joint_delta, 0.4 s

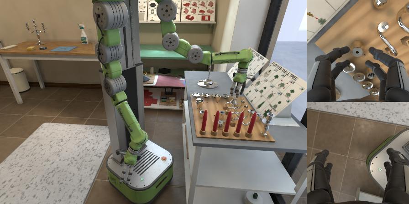R joints 2 -16 8 49 137 65 39, 170 -289 502, -20 -34 -92, -75 66 -8, 126, tips 18 -74 147, 18 74 147, -18 74 147, -18 -74 147. L joints 35 9 41 45 39 -117 90, 478 481 814, 0 0 -100, -6 -100 0, 42, tips 18 32 147, 18 -27 147, -18 -27 147, -18 27 147. Torso joints 734. Base. Camera 782 -730 1379, -57 66 -49, 76 65 -1

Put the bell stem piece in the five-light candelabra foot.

Rt500500500i500500500m500500500r500500500 L501502494499496508495485t500490498i500508498m500508498r500492498 B500500500
